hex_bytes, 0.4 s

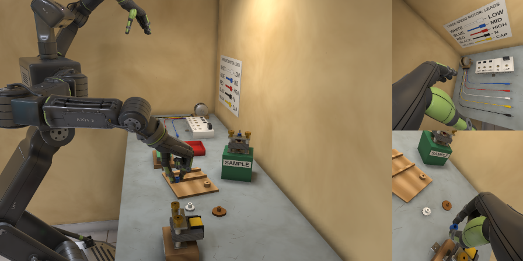R -44 377 734, 3 100 4, 88 -4 47, 1, tips 14 35 125, 16 58 126, 7 44 65, -10 42 58, -22 41 53. L -264 14 1460, 0 100 0, -72 0 -70, 96, tips 15 12 123, 21 -106 124, 4 -106 125, -13 -107 122, -28 -104 102. Base. Camera 530, 1 32 95, 100 -2 0

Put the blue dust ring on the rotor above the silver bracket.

4056927F58057F27D1FFF8008008008008008008008008008008008008008008008057FD801800800800000800800800800800800800800800800800800800800800800800800
